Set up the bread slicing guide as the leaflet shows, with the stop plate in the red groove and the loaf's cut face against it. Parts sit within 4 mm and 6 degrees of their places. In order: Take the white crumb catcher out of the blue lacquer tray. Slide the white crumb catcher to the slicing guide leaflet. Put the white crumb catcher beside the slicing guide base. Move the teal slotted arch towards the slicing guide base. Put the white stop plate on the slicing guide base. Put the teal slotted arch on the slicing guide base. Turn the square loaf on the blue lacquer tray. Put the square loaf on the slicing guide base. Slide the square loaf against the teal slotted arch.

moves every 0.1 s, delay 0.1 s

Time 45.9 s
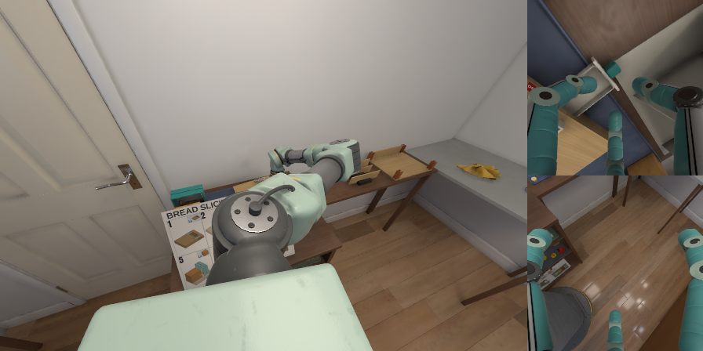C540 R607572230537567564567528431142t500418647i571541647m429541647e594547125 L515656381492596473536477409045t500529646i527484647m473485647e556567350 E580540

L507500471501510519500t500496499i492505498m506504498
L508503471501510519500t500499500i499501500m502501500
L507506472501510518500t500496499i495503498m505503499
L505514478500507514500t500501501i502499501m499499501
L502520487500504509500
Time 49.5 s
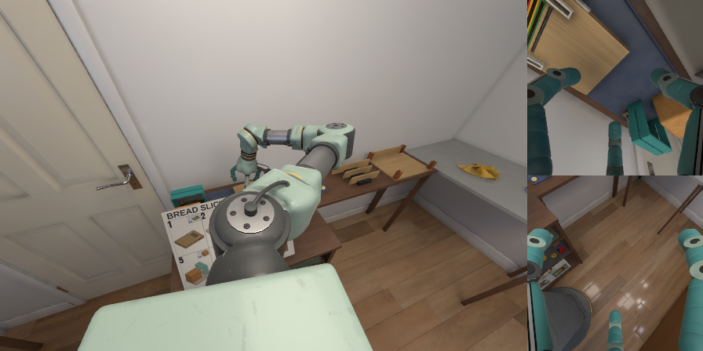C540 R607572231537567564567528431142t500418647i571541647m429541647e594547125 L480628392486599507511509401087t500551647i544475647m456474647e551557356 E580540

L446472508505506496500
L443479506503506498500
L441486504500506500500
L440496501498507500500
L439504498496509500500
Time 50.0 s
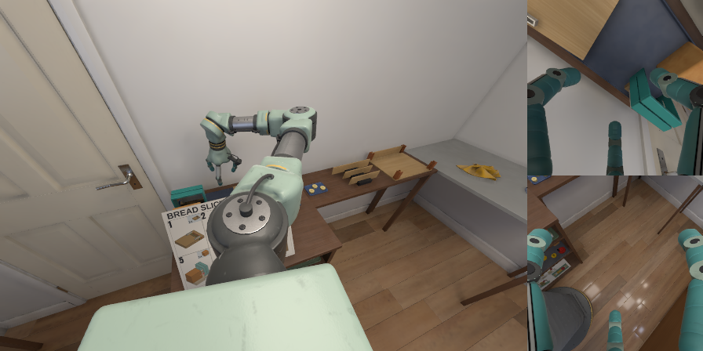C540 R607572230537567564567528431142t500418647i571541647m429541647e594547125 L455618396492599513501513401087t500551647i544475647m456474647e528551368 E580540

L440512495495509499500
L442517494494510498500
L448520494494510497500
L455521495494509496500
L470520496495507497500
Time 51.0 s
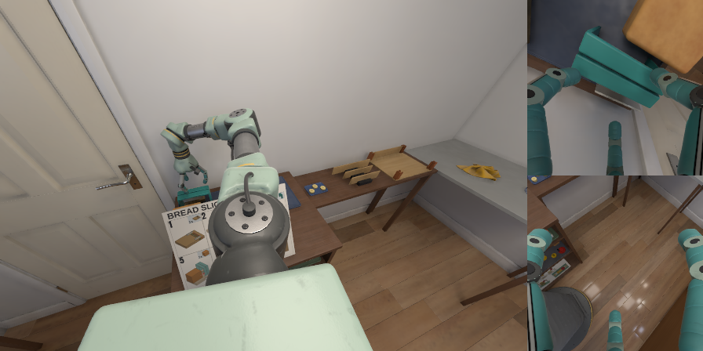C540 R608572230537567564567528431142t500418647i571541647m429541647e594548124 L423631393500600500480500402087t500551647i544475647m456474647e487554372 E580540

hold
L506499498
L514501497
L521506497501501500500
L521511496
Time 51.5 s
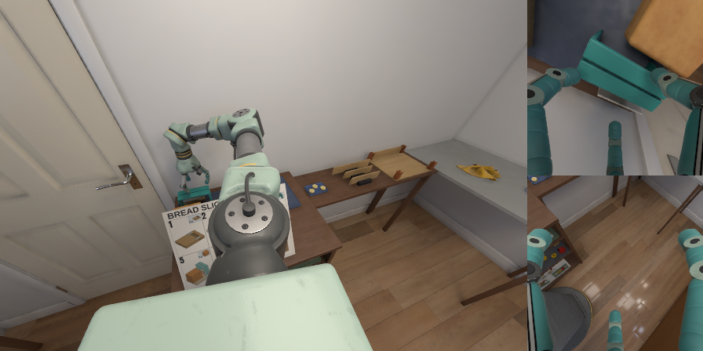C540 R608572230538567564567528431142t500418647i571541647m429541647e594547124 L427632393500600500481500402087t500551647i544475647m456474647e490554372 E580540

L514517497
L505519498
L499518499
L498515499
L499509499
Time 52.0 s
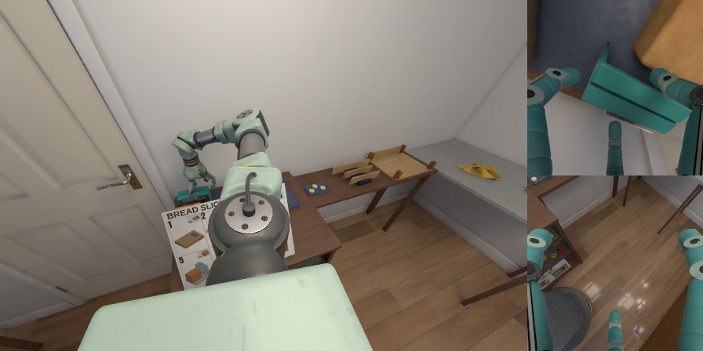C540 R607572230537567564567528431142t500418647i571541647m429541647e594547124 L431639392500600501480501402087t500551647i544475647m456474647e493555373 E580540

L500503499
hold
Lt500496500i497502500m503502500
Lt500488500i490506500m510506500
Lt500488500m510506500
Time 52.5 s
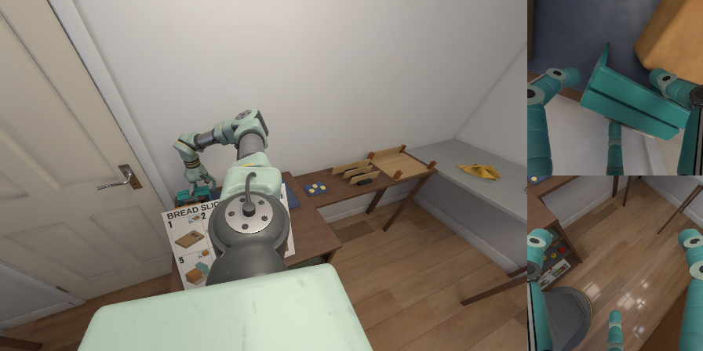C540 R608572230537567564567528431142t500418647i571541647m429541647e594547124 L431642392500600500480500402083t500549647i543475647m457475647e492555373 E580540

Lt500488500i489506500m510506500
Lt500498499i497502499m503502499
Lt500492498i490506497m510506497
Lt500485495i481511493m519511493
Lt500480494i475514491m525514491
L499497499i477513491
L499493499
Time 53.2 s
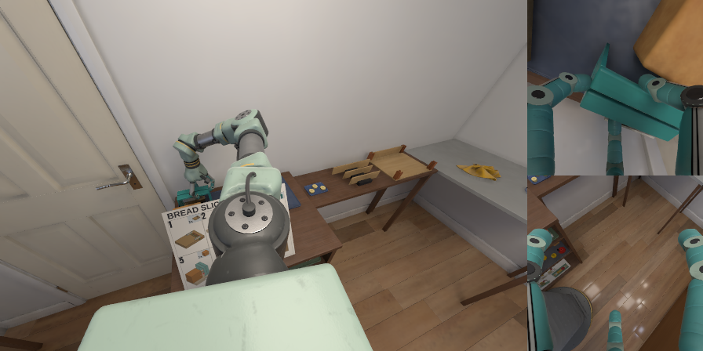C540 R608572230537567564567528431142t500418647i571541647m429541647e594547124 L431642392500600500480500402060t500538646i532482646m467480646e492555372 E580540

L499489499m522515492
L499486498i478512492
L499485498
L499489498
hold
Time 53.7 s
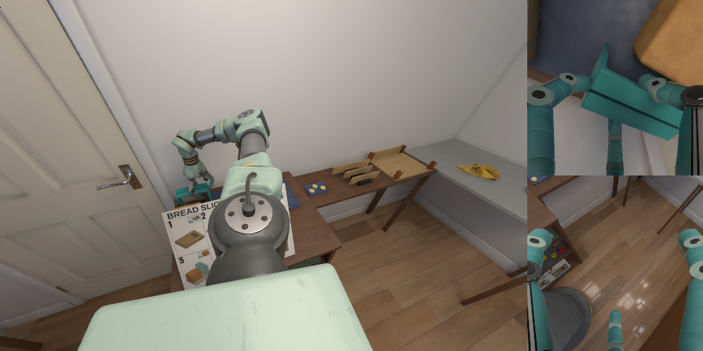C540 R608572230537567564567528431142t500418647i571541647m429541647e594547124 L431637392500600500480500402059t500538646i532482646m467481646e494555373 E580540

hold
L499498499
hold
L500497500
L501493502500498500500
L503487506500495500500
L508483516500490500500
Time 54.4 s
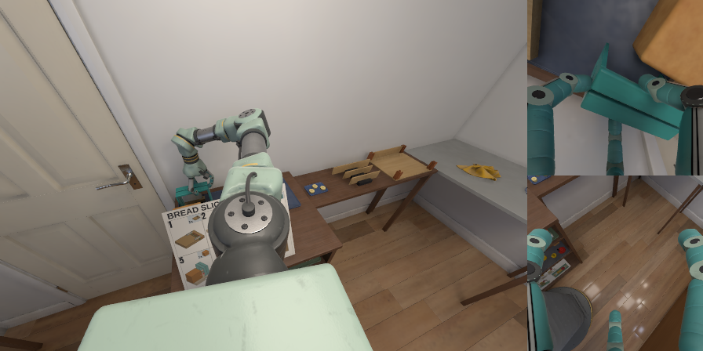C540 R608572230537567564567528431142t500418647i571541647m429541647e594547124 L431636393500600500481500402059t500538646i532482646m467481646e494555373 E580540

L514482525499486500500
L518484529499482500500
L518486527499480500500
L518489522500479500500
L516491517500479500500t500481494i480513492m522516491
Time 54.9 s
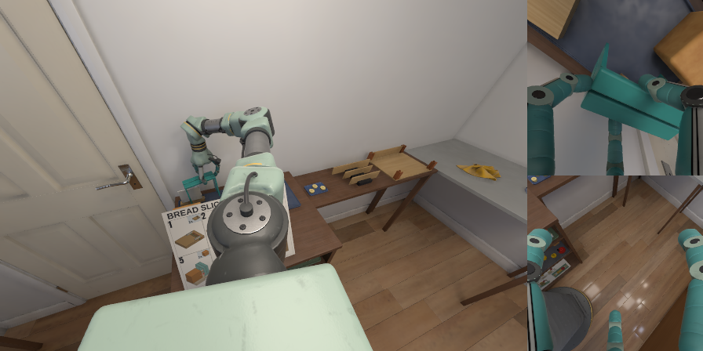C540 R608572230537567564567528431142t500418647i571541647m429541647e594547124 L437630403500600499503499400059t500538646i532482646m467481646e498553373 E580540

L514492510500479500500
L513492505500478500500
L512493502500478500500
L511494500500479500500
L510496497500479500500
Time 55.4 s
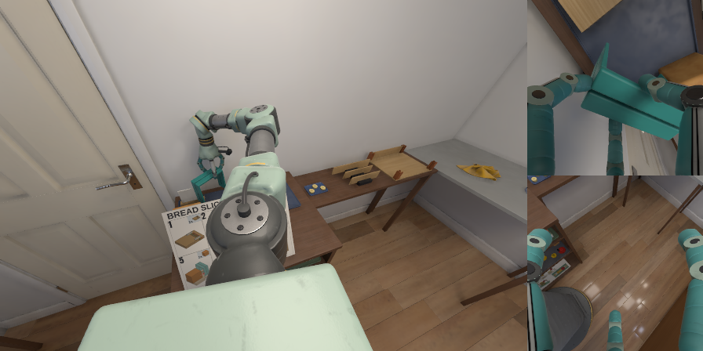C540 R607572230537567564567528431142t500418647i571541647m429541647e594547124 L445626409500600499537499407059t500538646i532482646m467481646e502552373 E580540

L509497495500479500500
L507498493500479500500e512502500
L506499492499479500500e511501498
L505500491499479500500
L504502490499479500500
